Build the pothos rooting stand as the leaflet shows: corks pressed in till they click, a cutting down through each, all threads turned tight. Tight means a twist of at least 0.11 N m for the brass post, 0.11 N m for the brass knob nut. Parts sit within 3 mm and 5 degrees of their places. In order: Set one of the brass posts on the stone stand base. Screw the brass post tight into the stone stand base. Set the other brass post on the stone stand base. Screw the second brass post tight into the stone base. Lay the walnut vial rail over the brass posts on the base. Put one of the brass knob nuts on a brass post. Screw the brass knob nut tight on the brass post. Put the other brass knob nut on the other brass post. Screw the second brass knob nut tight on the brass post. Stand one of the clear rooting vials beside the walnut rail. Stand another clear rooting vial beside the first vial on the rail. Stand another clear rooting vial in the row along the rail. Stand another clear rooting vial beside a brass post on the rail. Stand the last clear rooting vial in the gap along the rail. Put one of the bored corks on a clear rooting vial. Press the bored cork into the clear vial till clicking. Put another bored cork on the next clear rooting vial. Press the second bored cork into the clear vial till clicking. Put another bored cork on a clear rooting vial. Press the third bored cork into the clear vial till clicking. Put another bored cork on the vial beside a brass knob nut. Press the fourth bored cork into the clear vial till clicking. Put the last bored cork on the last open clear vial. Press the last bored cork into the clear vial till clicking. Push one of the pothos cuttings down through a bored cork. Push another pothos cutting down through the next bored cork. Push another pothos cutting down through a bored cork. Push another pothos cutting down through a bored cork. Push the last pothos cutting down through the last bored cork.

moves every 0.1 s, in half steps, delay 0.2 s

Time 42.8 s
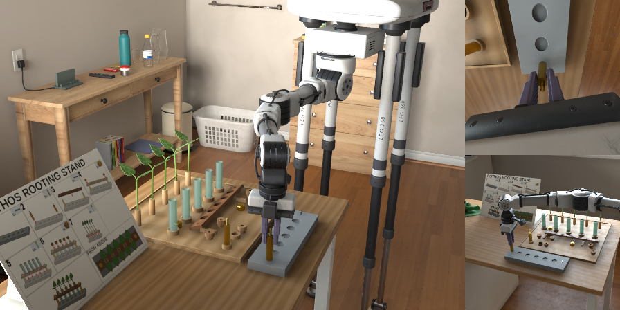C521 R534677557500600501592501460016e537616647

R498502495497618501500e498498504
R498502495497618501500
R496502495497618501500
R496502495497620501500e497500501
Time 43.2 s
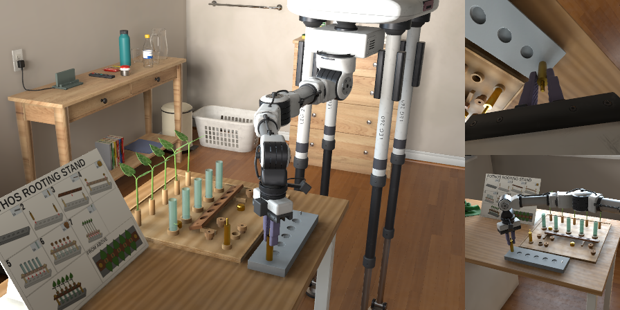C521 R534677557500600501522501402016e537616647

R497502496497620501500
R496502498497620501500
R496502498497616501500e495502502
R496502498500604500500
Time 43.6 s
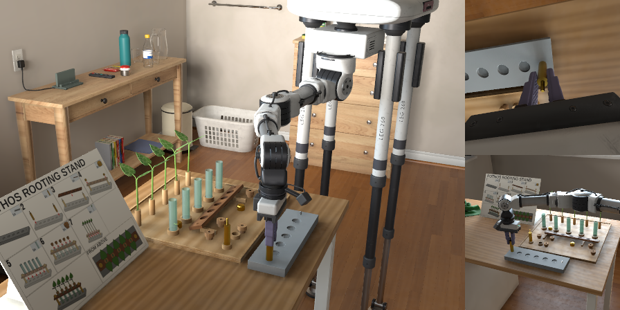C521 R534677557500600501451501413016e537616647

R496502498500588500500
R498502499499554502500
hold
hold
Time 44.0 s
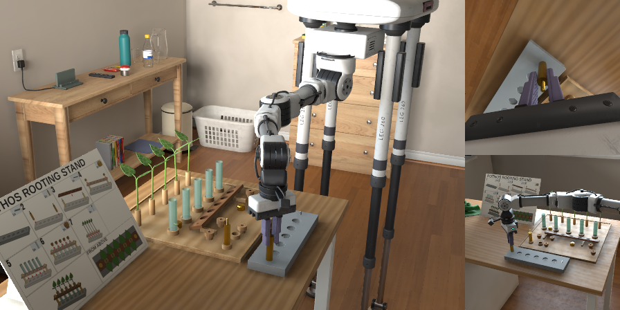C521 R534677556500600501407500464016e537616647

hold
R498502499500500500510
R498502499500500500509
hold
hold
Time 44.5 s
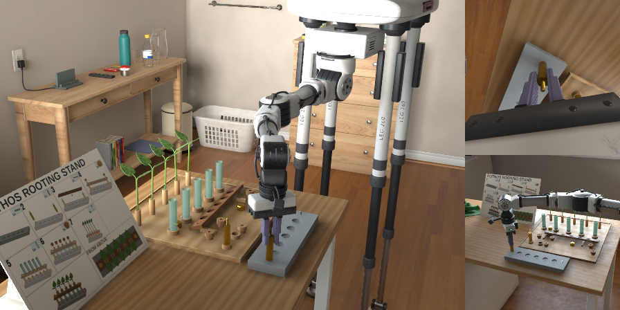C521 R534677556500600501406500467016e538617647

hold
hold
R502500501500482500500e497492505
R500500500500448500500
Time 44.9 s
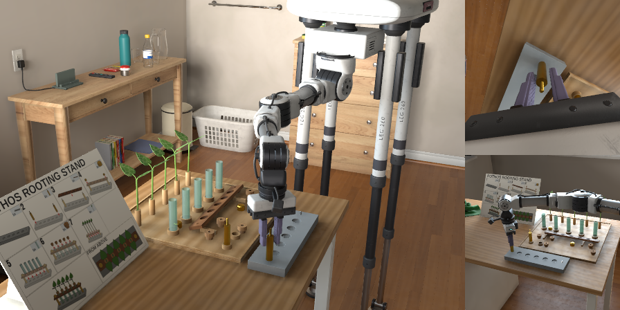C521 R533677556500600501406500467025e538617647

R500500500499414502500
R500500500500390500500
R500500500500378500500e499496502
R500500500500374500500
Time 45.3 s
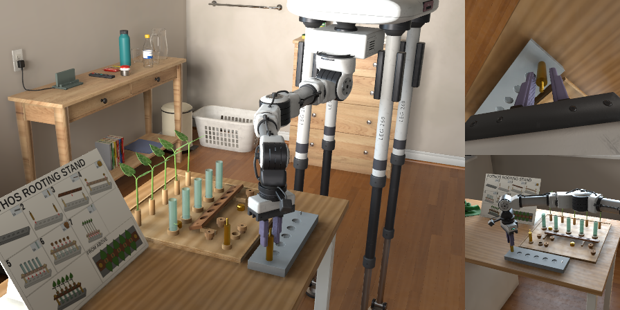C521 R534677556500600500427500432025e537616647

R500500500499374502500
R500500500499374502500e497500501
R500500500500374500500
R500500500502374501500
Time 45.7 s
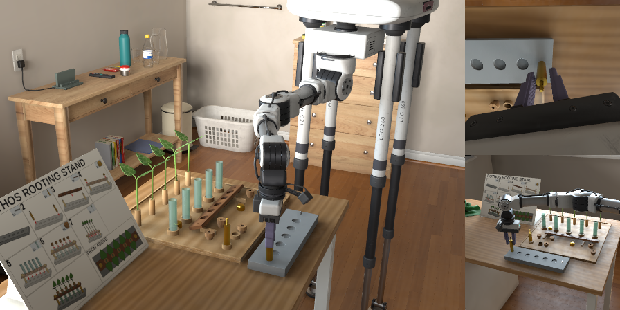C521 R534677556500600500506500400025e537616647

R500500500502374501500e504496497
R500500500499374502500
R500498500500374500500
R500498500500374500500e501494498
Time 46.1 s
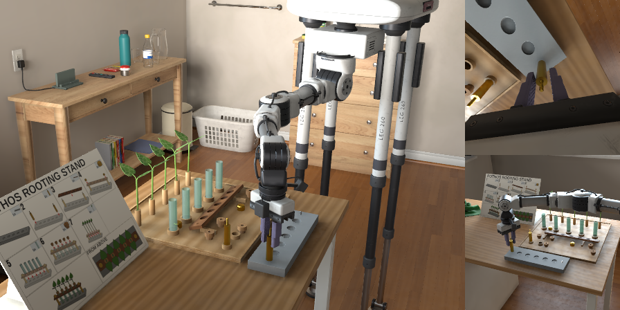C521 R534678556500600501581501442025e537616647

R500502500500374500500
R500500500499374502500
R502502501499374502500
R500500500499372502500e498498499
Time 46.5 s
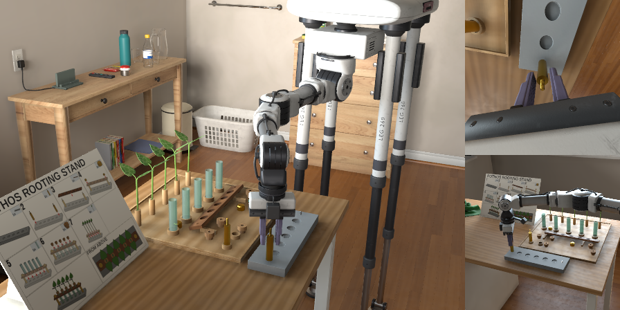C521 R534677556500600500597500526025e537615647

R500500500501372503500
R500498500501374503500
R500500500500374500500e500494500
R500502500500374500500
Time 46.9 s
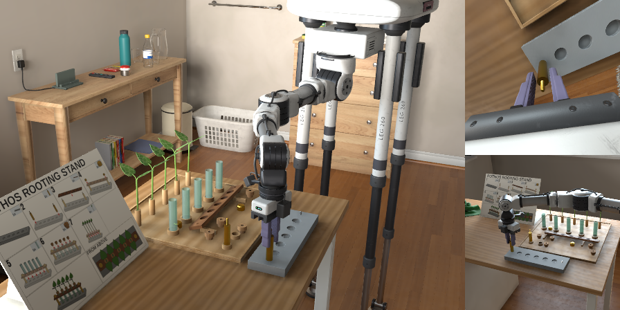C521 R534677556500600500541500591025e537616647

R498500499499374502500
R500500500499374502500
R500500500500382500500e501498498
R500500500502396501500
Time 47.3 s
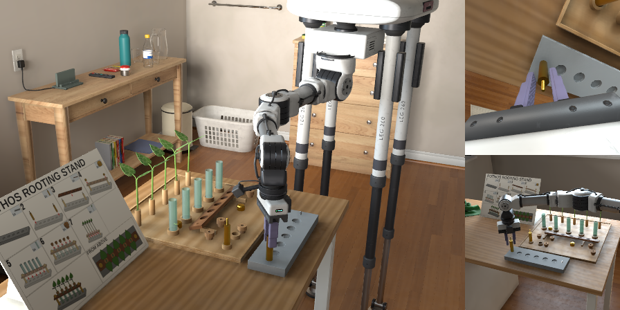C521 R534677556500600500455500589025e537615647

R500498500499426502475
R502500501500462500500
hold
hold
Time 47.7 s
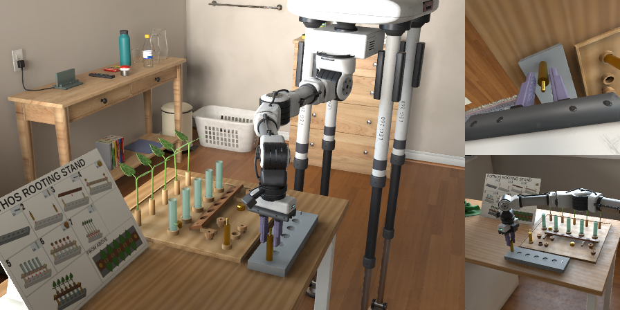C521 R534677556500600500411500545025e537615647

hold
hold
R501500498500518500500
R501500498500552500500
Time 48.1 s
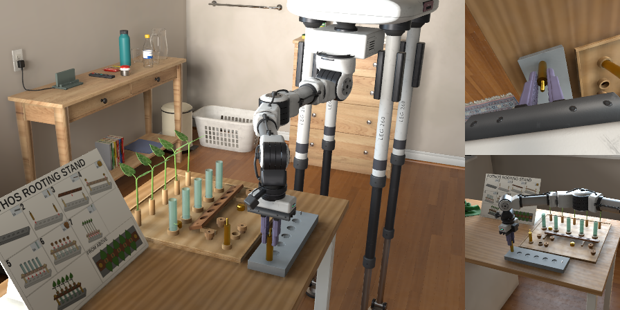C521 R534677557500600500410500543016e537615647

R501500498500586500500e501496503
R501500498500610500500
R501500498498622499500
R501500498498628499500e498500499
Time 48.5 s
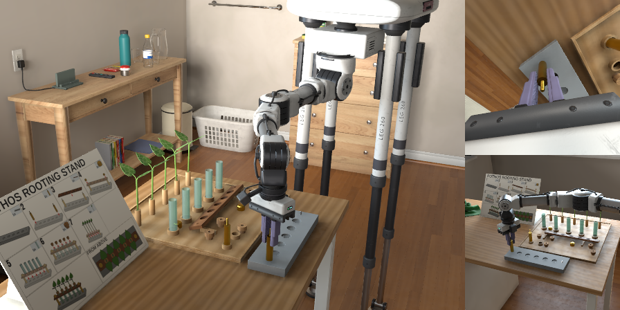C521 R534677557500600501443499582016e537615647

R501500498498628499500
R501500498498628499500
R501500498498628499500e499502502
R502500496498628499500
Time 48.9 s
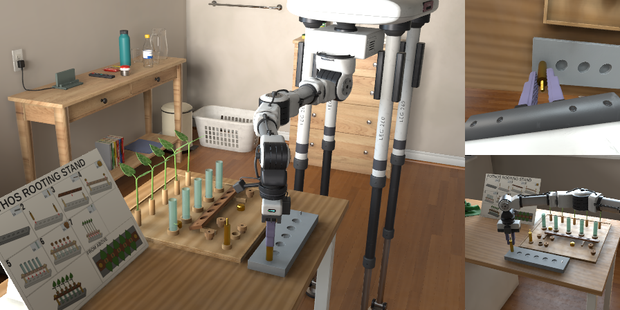C521 R534677557499600501528499596016e537615647

R502500496498626499500e500496504
R502500496498626499500
R502500496498628499500
R502500496496628498500e495498502
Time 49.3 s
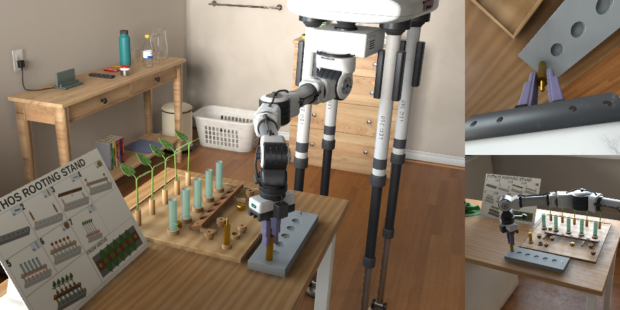C521 R534677557499600501592500539016e537615647

R502500496496628498500
R500500496498628499500
R500500496498628499500
R499500497497628501500e495498504
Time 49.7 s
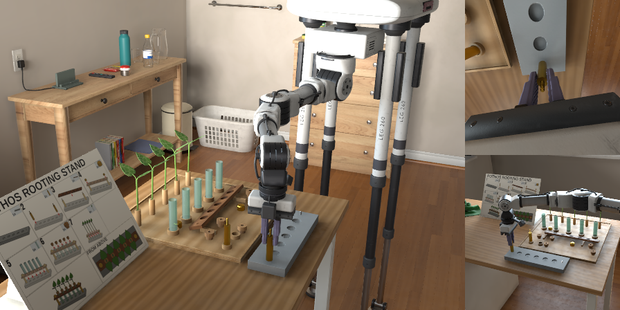C521 R534677557500600501588501453016e537615647

R499500497497628501500
R499500497497628501500
R499500497497626501500e496502503
R499500497498626499500
